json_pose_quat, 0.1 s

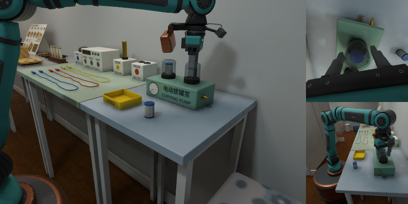R 612 -508 121, 0 0 -100, -96 -29 0, 68. Camera -52 -805 275, 76 54 -36, 58 -81 1
{"arm": {"position": [0.612, -0.508, 0.121], "rotation": [0.002, -0.803, 0.596, 0.001], "gripper": 0.068}}

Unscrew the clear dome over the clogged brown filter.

{"arm": {"rotation": [0.002, -0.777, 0.629, 0.001]}}
